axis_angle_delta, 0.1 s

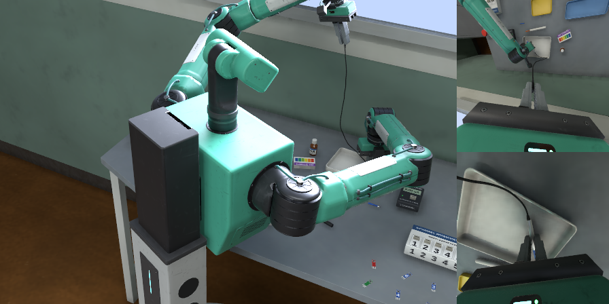R 702 -7 22, -2 0 -100, 84 -54 -2, 9. L 653 147 464, 24 -25 -94, -14 95 -29, 6. Base. Camera -678 -936 1221, 51 63 -58, 78 -62 1

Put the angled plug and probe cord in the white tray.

right position: 0.0 0.0 -0.4; rotation: 0.56 -0.40 -0.73 0.7; gripper: 2.3
left position: 0.0 0.0 0.0; gripper: 0.0
base: 0.0 0.0 0.0
